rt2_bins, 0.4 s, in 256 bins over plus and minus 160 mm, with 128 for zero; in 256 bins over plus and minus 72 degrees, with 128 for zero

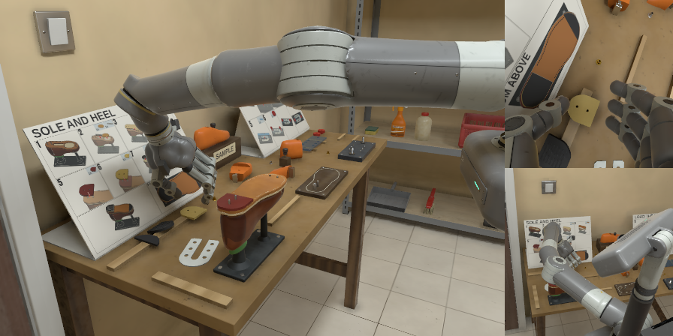R 743 -88 69, -11 -44 -89, -97 -14 19, 56, tips 0 -41 176, 30 39 178, 0 39 178, -30 38 178. Base. Camera 327 727 471, 28 -89 -36, -96 -29 -2

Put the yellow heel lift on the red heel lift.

0 129 127 127 128 128 127 162 128 128 128 128 128 128 128 128 128 128 128 128 128 128 128
